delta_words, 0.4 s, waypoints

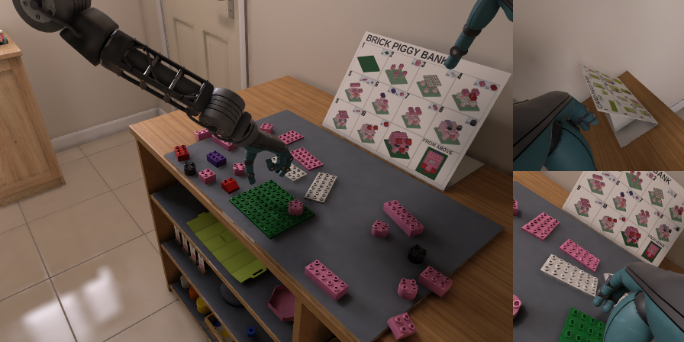R 16 551 766, 1 100 0, 89 -1 47, 58, tips 15 10 124, 24 83 125, 7 84 125, -10 41 65. L 313 207 515, 0 100 0, -60 0 80, 96, tips 15 12 123, 21 -106 124, 4 -106 125, -13 -107 122. Base. Camera 614, -1 58 82, 100 1 0

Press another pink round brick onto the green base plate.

R left 68 down 3 away 81 tipaway 1 cw 8 close 1t500501500i500500500m500500500r500500499 L right 0 B500500500
